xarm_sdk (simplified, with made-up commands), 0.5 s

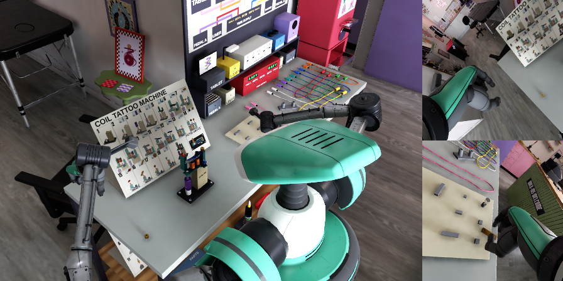R 349 -476 927, 3 -1 -100, -26 -97 0, 9, tips 18 29 106, 18 64 108, 6 43 74, -10 40 66, -22 39 59. L 472 257 1200, -1 0 -100, -98 18 1, 17, tips 15 -25 124, 15 -69 126, 7 -44 74, -10 -40 66, -21 -39 59. Base. Camera -223 566 1950, 51 -56 -65, -74 -67 0
right.set_servo_cartesian([349.1, -475.6, 927.1, 179.8, -1.9, -15.1])
right.set_gripper_position(84)
right.move_thumb(17.9, 29.4, 106.3)
right.move_index(17.7, 64.4, 107.7)
right.move_middle(6.3, 43.3, 74.4)
right.move_ring(-9.9, 40.0, 66.4)
right.move_little(-21.7, 39.1, 59.2)
left.set_servo_cartesian([472.3, 257.1, 1199.5, 179.7, 0.2, -100.3])
left.set_gripper_position(149)
left.move_thumb(14.7, -24.6, 124.2)
left.move_index(15.4, -68.9, 125.7)
left.move_middle(6.5, -44.0, 74.0)
left.move_ring(-9.9, -40.3, 65.9)
left.move_little(-21.2, -39.3, 59.1)
base.move(0.0, 0.0, 0.0)

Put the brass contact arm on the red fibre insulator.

right.set_servo_cartesian([347.9, -474.1, 925.5, 179.9, -2.9, -20.3])
right.move_thumb(18.0, 29.3, 106.4)
right.move_index(17.6, 64.6, 107.8)
right.move_middle(6.3, 43.5, 74.1)
right.move_ring(-9.9, 40.1, 66.7)
right.move_little(-21.5, 39.0, 59.2)
left.set_servo_cartesian([472.3, 257.4, 1199.4, 179.6, 0.1, -100.3])
left.set_gripper_position(150)
left.move_thumb(14.9, -25.3, 124.1)
left.move_index(15.3, -68.5, 125.7)
left.move_ring(-10.0, -40.5, 65.6)
left.move_little(-21.0, -39.3, 59.2)
